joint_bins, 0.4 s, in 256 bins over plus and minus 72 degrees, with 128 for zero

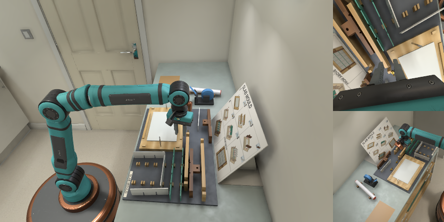R joints 15 11 78 0 91 -74, 743 -182 142, 0 0 -100, -86 51 0, 27. Camera 593 -861 845, 10 77 -63, 98 -19 -7

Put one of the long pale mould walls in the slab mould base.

129 132 129 128 123 109 62
